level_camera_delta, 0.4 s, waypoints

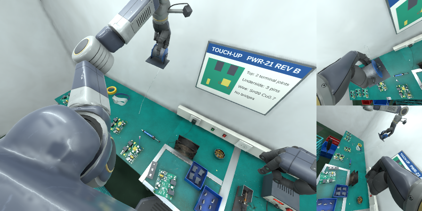R 284 368 91, -15 97 22, -55 -26 79, 0, tips 21 44 80, 17 46 124, 6 43 74, -10 40 66, -22 39 60. L 12 269 590, -22 96 -19, -35 -26 -90, 42, tips 14 -18 124, 23 -74 125, 6 -74 126, -10 -43 56, -22 -42 51. Base. Head 35 48. Camera 939, 0 75 67, 100 0 0

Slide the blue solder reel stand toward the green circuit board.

R499499499t500500500i499502500m500500500r500500501l500500501 L500497500500500500485t505458485i498523494m499522491r500500500l500500500 B500500500 E500500
